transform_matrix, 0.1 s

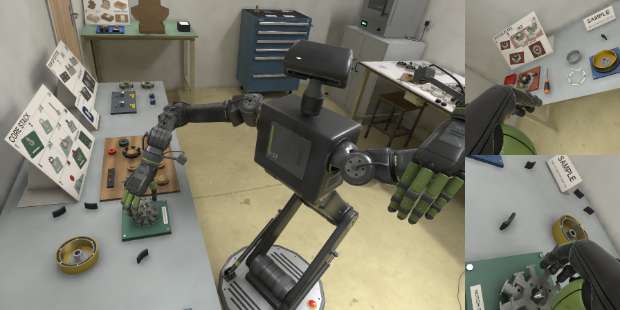R 500 -212 58, 0 -1 -100, 94 34 0, 76, tips 16 2 125, 21 92 125, 4 92 125, -13 87 122, -27 86 110. L 282 403 438, 0 0 -100, -100 0 0, 96, tips 15 12 123, 21 -106 124, 4 -106 125, -13 -107 122, -28 -104 102. Base. Camera 804 495 774, -57 -60 -56, -76 65 7
right matrix: -0.345 0.939 0.001 0.500 0.939 0.345 -0.010 -0.212 -0.010 -0.002 -1.000 0.058; gripper: 0.076; thumb: 0.016 0.002 0.125; index: 0.021 0.092 0.125; middle: 0.004 0.092 0.125; ring: -0.013 0.087 0.122; little: -0.027 0.086 0.110
left matrix: 0.000 -1.000 0.000 0.282 -1.000 0.000 -0.001 0.403 0.001 0.000 -1.000 0.438; gripper: 0.096; thumb: 0.015 0.012 0.123; index: 0.021 -0.106 0.124; middle: 0.004 -0.106 0.125; ring: -0.013 -0.107 0.122; little: -0.028 -0.104 0.102
base: 0.000 0.000 0.000

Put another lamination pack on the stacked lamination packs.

right matrix: -0.344 0.939 0.020 0.500 0.938 0.345 -0.040 -0.211 -0.044 0.005 -0.999 0.055; gripper: 0.061; thumb: 0.016 0.020 0.125; index: 0.021 0.083 0.126; middle: 0.004 0.085 0.125; ring: -0.013 0.086 0.122; little: -0.027 0.089 0.109
left matrix: 0.001 -1.000 0.000 0.281 -1.000 -0.001 0.000 0.403 0.000 0.000 -1.000 0.438
